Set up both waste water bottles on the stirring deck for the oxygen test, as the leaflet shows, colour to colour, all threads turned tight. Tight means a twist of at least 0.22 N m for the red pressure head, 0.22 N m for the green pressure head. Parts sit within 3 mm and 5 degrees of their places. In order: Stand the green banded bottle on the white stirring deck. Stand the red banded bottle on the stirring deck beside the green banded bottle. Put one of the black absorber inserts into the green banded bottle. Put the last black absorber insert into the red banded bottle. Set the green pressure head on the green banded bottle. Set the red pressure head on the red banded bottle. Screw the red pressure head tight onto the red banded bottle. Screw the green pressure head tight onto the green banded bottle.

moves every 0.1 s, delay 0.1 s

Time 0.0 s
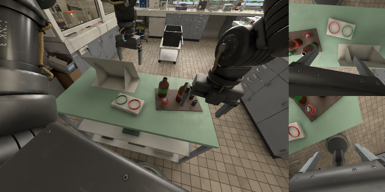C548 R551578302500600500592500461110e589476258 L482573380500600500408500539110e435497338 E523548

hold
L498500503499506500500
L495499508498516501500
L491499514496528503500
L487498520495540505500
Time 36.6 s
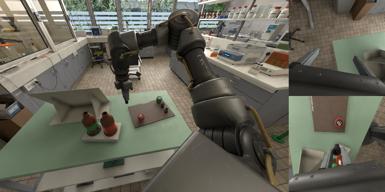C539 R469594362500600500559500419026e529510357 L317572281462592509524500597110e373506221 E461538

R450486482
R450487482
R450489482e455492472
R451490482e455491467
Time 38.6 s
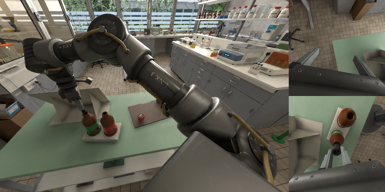C539 R418596344500600500559500419026e480517329 L317572281462592509524500597110e374506221 E461538

R500518500
R500517500
R500515500
R500511500
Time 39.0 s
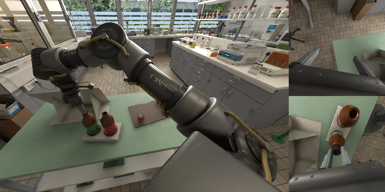C539 R418603344500600500559500419026e480520331 L317572281462592509524500597110e374506221 E461538

R500507500
hold
hold
hold
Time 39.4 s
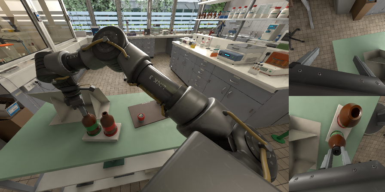C539 R418606344500600500559500419026e480522332 L317572281462592509524500597110e373506221 E461538

hold
R500499500500500500520
hold
hold
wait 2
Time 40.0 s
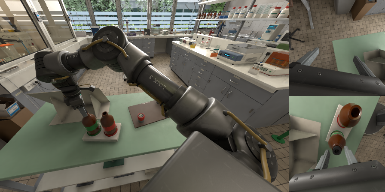C539 R418605344500600500559500419046e480522332 L317572281462592509524500597110e374506221 E461538

hold
hold
hold
R501500500
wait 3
R501493499
R502486500500501500503
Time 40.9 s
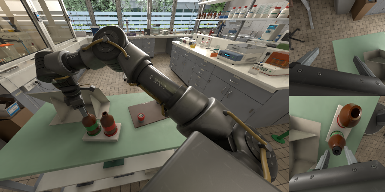C539 R418605344500600500559500419046e480521332 L317572281462592509524500597110e373506221 E461538

R507482503500503500500
R515483507500505500500
R529488514500509500500
R541494521500512500500
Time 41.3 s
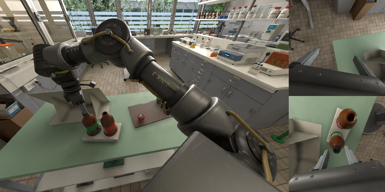C538 R423598346500600500554500416049e487516336 L317572281462592509524500597110e374506222 E461538

R548499524500513500500
R550502524500513500500
R550505524500513500500
R549507523499513500500
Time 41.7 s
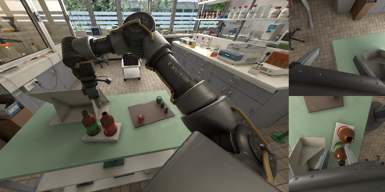C539 R440598355500600501539501408049e501514347 L317572281462592509524500597110e373506221 E461538

R549509524499513500500
R549510524500513500500
R548510524500513499500
R548511523500513499500
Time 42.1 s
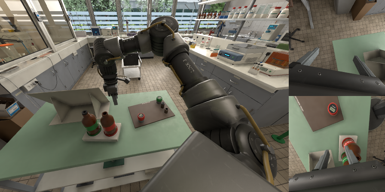C539 R463602366499600500519500402049e526517360 L317572281462592509524500597110e373506221 E461538

R548512523500513500500e544507513
R548513523500512500500
R548513524500513500500
R548514523500513500500
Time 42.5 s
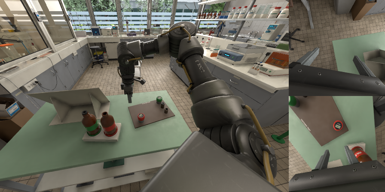C539 R484608376499600500500500400049e544522365 L317573281462592509524500597110e373507221 E461538

R548515523500513500500
R547516523500513499500
R547516523500513499500
R546517523500513500500e535513499
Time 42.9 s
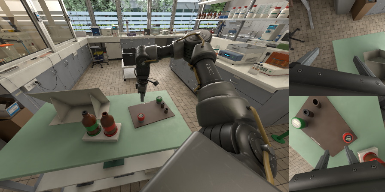C539 R504614386500600500481500402049e561528367 L317573281462592509524500597110e373507221 E461538

R547518523500513500500e533514498
R546519522500512500500e531514497
R545521522500513500500
R544523522501513500500
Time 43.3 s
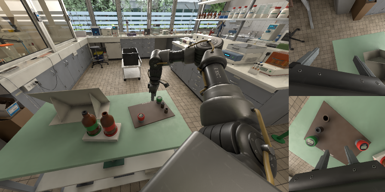C539 R521621395499600500465499406049e572532366 L317572281462592509524500597110e373507221 E461538

R539524519501513499500
R533525516500512499500e516522499
R522522511500510500500
R511517506500507500500
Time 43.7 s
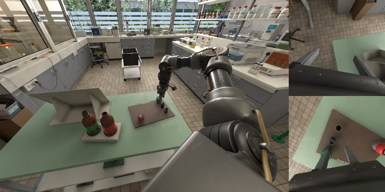C539 R539632404500600500446500416049e582543365 L317572281462592509524500597110e373506221 E461538

R504510502501504500500
R501504500
hold
hold
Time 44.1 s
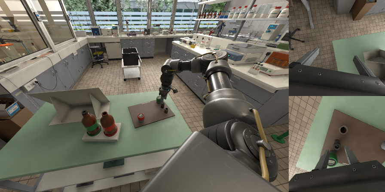C539 R541636405499600500442500419049e583544365 L317572281462592509524500597110e374506221 E461538

hold
R500505500
R500511499
R500516499
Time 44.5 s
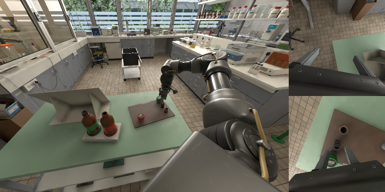C539 R541638404500600500442500419049e582545365 L317572281462592509524500597110e373506221 E461538

R499517500500500500491e497514503
R500514500
R501509500
R500503500500500500500
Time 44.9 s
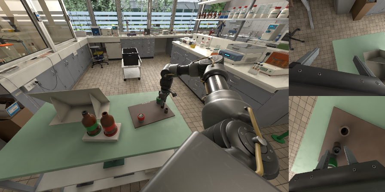C539 R541644404500600500442500419040e582549366 L317572281462592509524500597110e373507221 E461538

R500501499
hold
R500500500500500500473
hold
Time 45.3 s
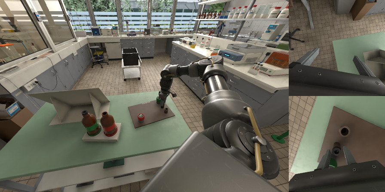C539 R541645404500600500442500419033e582550366 L317573281462592509524500597110e373507221 E461538

hold
hold
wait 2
R500492499
R500482499
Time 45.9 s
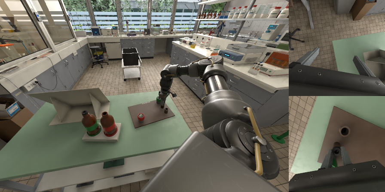C539 R541644404500600500442500419026e581550366 L317572281462592509524500597110e373507221 E461538

R500472500
R499467499
R493467495
R485469490
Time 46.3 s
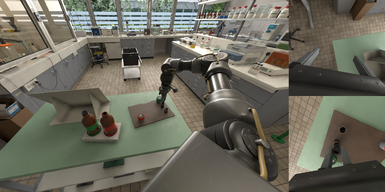C539 R541633404500600500442500419026e583546365 L317572281462592509524500597110e373507221 E461538

R474470484
R466470479e483476501
R461471475e478473501
R459473474e475471500
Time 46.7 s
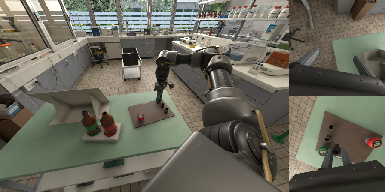C539 R529620397500600501442501419026e580538365 L317572281462592509524500597110e373506221 E461538

R459475473e473473500
R459476474e472477500
R458478473e469476498
R457479473e466474495
